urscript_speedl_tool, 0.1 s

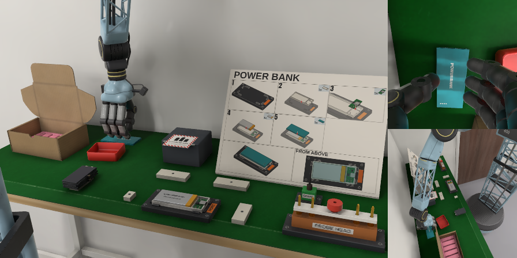R -265 493 1282, 0 100 0, -37 0 -93, 39, tips 0 -32 176, 30 30 178, 0 30 178, -30 30 178. Camera 540, -2 37 93, 100 5 0

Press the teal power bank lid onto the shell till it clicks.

speedl(in_tool([-0.012, 0.005, 0.016, 0.00, 0.00, 0.00]), a=5)
rq_move(189)
set_thumb([0.000, 0.000, 0.000])
set_index([0.000, 0.000, 0.000])
set_middle([0.000, 0.000, 0.000])
set_ring([0.000, 0.000, 0.000])
